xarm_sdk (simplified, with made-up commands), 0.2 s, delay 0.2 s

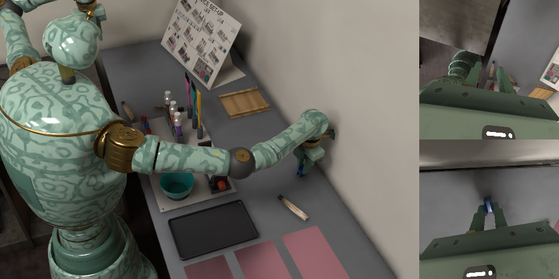R 583 -516 34, 0 0 -100, -28 -96 0, 20. L 384 326 263, 0 -1 -100, 93 -37 0, 36. Base. Camera -364 -979 1160, 52 49 -70, 69 -72 0
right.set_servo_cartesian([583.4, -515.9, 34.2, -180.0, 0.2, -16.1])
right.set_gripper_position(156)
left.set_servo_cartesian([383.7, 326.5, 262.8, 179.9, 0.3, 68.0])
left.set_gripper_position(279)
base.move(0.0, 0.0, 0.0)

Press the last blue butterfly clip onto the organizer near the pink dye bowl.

right.set_servo_cartesian([577.4, -505.7, 57.2, -180.0, 0.2, -14.6])
right.set_gripper_position(4)
left.set_servo_cartesian([383.5, 326.7, 262.8, 179.9, 0.3, 68.0])
base.move(0.2, 0.1, 0.0)
